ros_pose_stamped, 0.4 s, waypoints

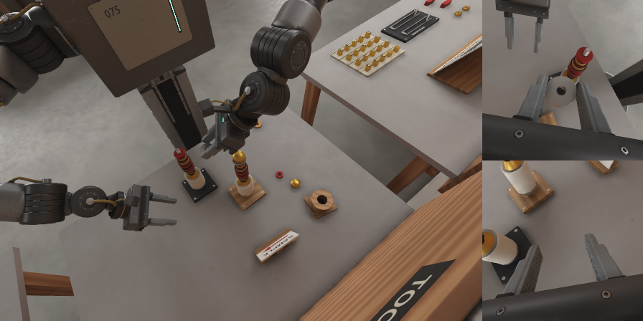R 457 -220 138, 32 63 -71, 89 -45 0, 54. L 446 -49 298, -38 -60 -71, -84 54 0, 37. Base. Camera 788 -123 756, -48 22 -85, 57 81 -11
right_pose: {position: {x: 0.4565, y: -0.2200, z: 0.1378}, orientation: {x: -0.788, y: -0.482, z: -0.327, w: 0.200}}
right_gripper: {position: 0.0544}
left_pose: {position: {x: 0.4458, y: -0.0494, z: 0.2977}, orientation: {x: 0.445, y: -0.810, z: 0.184, w: 0.334}}
left_gripper: {position: 0.0368}
base: {forward: 0.0000, left: 0.0000, turn_left: 0.000}

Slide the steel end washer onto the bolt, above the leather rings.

right_pose: {position: {x: 0.4568, y: -0.2197, z: 0.1378}, orientation: {x: -0.788, y: -0.482, z: -0.327, w: 0.200}}
left_pose: {position: {x: 0.3817, y: -0.0871, z: 0.2699}, orientation: {x: 0.359, y: -0.851, z: 0.151, w: 0.353}}
left_gripper: {position: 0.0004}
